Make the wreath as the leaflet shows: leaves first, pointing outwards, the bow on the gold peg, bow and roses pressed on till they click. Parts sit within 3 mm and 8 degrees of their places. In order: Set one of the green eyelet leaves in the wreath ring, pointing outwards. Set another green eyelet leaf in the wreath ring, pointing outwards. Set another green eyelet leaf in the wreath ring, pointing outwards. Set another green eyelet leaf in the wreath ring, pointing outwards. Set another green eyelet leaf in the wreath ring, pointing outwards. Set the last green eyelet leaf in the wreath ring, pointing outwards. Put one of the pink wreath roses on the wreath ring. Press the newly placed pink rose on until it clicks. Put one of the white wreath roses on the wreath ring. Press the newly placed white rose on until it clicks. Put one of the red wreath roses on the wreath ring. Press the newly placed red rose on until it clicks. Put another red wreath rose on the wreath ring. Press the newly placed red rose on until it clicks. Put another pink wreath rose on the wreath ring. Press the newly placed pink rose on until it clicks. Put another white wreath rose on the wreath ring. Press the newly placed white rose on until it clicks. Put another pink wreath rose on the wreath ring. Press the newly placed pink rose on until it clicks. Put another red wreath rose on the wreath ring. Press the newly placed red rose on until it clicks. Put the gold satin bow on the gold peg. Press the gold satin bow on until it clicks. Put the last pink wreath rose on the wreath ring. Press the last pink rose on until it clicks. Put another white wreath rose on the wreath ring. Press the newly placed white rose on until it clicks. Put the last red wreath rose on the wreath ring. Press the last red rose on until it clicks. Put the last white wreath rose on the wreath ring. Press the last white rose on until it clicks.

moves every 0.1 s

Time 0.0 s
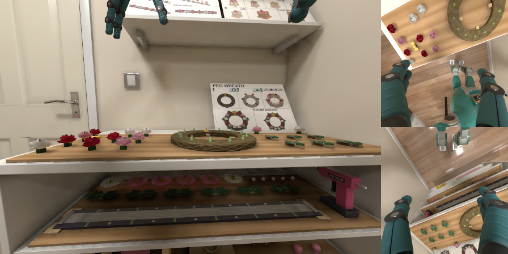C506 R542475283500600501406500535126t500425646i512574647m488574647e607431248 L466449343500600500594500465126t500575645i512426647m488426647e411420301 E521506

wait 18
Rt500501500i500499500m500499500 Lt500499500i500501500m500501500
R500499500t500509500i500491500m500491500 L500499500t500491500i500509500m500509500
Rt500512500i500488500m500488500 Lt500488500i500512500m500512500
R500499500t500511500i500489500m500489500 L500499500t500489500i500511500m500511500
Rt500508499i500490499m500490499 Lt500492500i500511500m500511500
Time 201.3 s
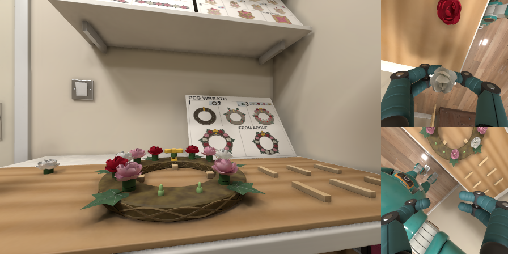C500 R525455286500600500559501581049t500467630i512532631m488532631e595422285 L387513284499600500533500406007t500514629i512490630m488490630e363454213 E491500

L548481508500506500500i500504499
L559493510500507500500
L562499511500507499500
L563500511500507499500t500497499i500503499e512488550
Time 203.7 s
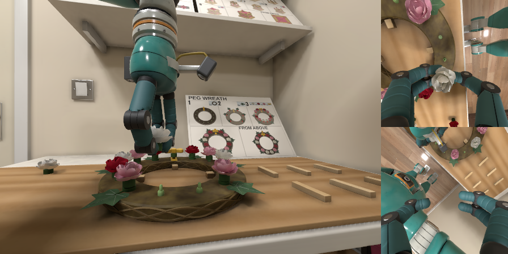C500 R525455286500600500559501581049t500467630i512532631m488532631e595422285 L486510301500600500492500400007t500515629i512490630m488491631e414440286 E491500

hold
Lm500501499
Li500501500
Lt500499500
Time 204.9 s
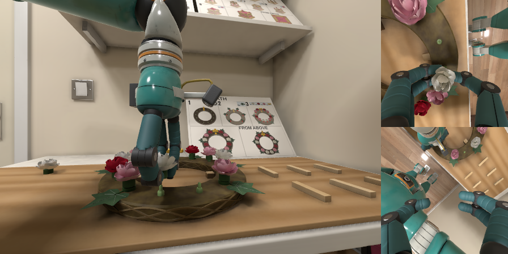C500 R525455286500600500559501581049t500467630i512532631m488532631e595422285 L488520301500600500493500400008t500515630i512490631m488490631e416445288 E491500

L501508500
L500506500e501499500
L500505500
L500505500
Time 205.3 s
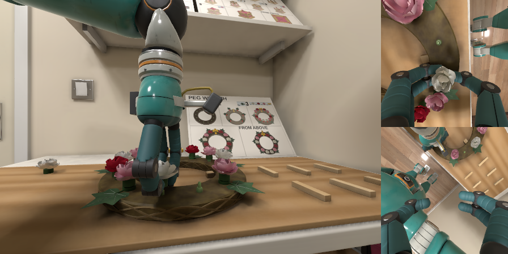C500 R525454286500600500559501581049t500467630i512532631m488532631e595422285 L488522301500600500492500400007t500515630i512490631m488491631e417445289 E491500

hold
hold
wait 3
Lt500499500
Lt500500499i500501500
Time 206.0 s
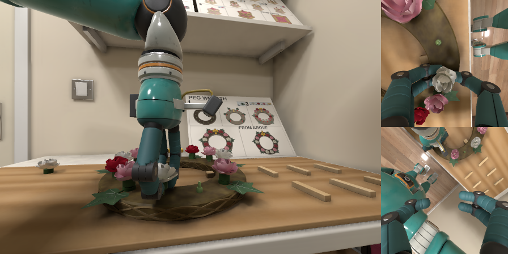C500 R525454286500600500559501581049t500467630i512532631m488532631e595422285 L488523301500600500492500400008t500515630i512490631m488491631e417446289 E491500

Lt500502500i500498500m500498500
Lt500503500i500497500m500497500
Lt500504500i500495500m500495500
Lt500508500i500490500m500490500
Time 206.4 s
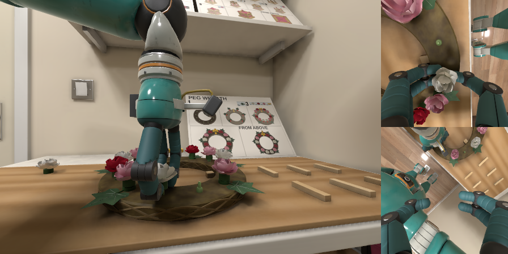C500 R525454286500600500559501581049t500467630i512532631m488532631e595422285 L488523301500600500493500400013t500518630i512488631m488488631e417446289 E491500

Lt500514500i500483500m500483500
Lt500514501i500482501m500482501
hold
hold
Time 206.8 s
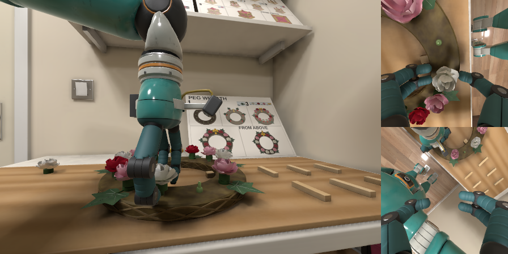C500 R525454286500600500559501581049t500467630i512532631m488532631e595422285 L488523301500600500493500400047t500533631i512469632m488469631e417446289 E491500

Lm500497500
Lt500500499
hold
hold
L500493500
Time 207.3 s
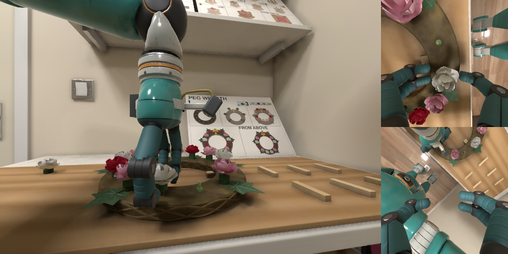C500 R525454286500600500559501581049t500467630i512532631m488532631e595422285 L488523301500600500492500400049t500534630i512468632m488468631e417446289 E491500

L500485500
L500477500
L500474502
L501480510
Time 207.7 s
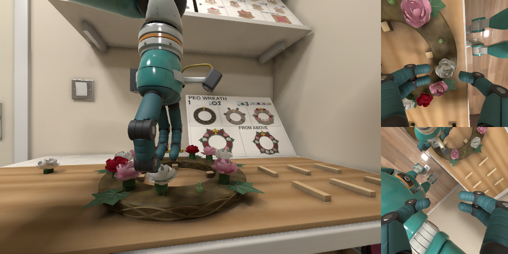C500 R525454286500600500559501581049t500467630i512532631m488532631e595422285 L488513301500600500492500400049t500534630i512468632m488468631e416442287 E491500

L502490517
L502497519
L501500517
L501504510
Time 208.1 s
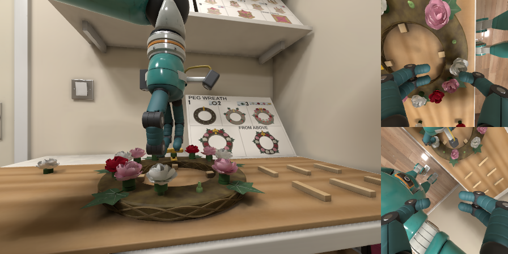C500 R525454286500600500559501581049t500467630i512532631m488532631e595422285 L489512309500600500493500400049t500534630i512468632m488468631e417443288 E491500

L500508503
L500510500e500502501
L500510499e500502501
L500510499e499503501
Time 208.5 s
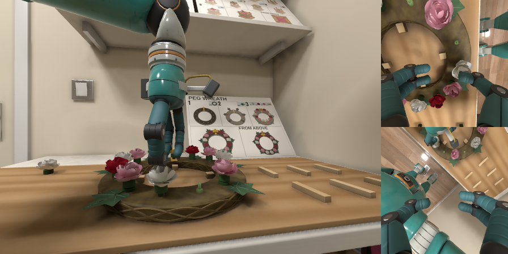C500 R525455286500600500559501581049t500467630i512532631m488532631e595422285 L489515309500600500492500400047t500532628i512468632m488468631e418444289 E491500

L500512500e500505502
L500511500t500502503e499503501
Lt500503505
L499510500501500500500
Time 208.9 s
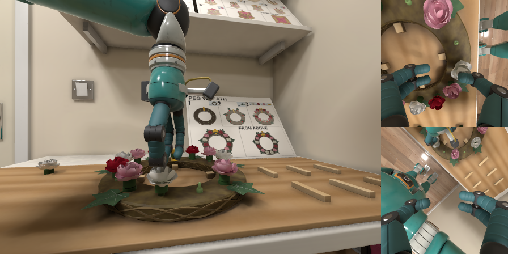C500 R525455286500600500559501581049t500467630i512532631m488532631e595422285 L489516309500600498492498400047t500531626i512468632m488468631e418445289 E491500

Lt500504507
L499508500t500505507
L499501500
L498494500
